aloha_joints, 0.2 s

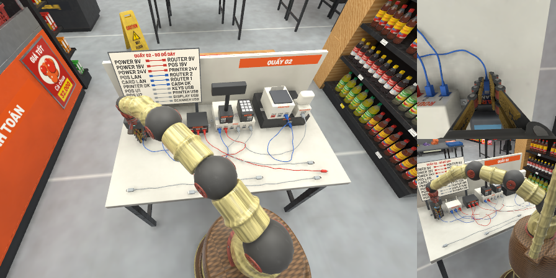R joints -22 63 11 48 0 58 37, 779 303 847, 0 0 -100, 26 96 0, 14. Torso joints 253. Base. Camera 49 170 1733, 54 -21 -82, -36 -93 1
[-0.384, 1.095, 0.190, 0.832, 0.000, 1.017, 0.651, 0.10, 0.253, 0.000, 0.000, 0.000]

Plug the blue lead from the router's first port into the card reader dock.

[-0.374, 1.132, 0.167, 0.787, -0.002, 1.043, 0.643, 0.00, 0.253, 0.000, 0.000, 0.000]
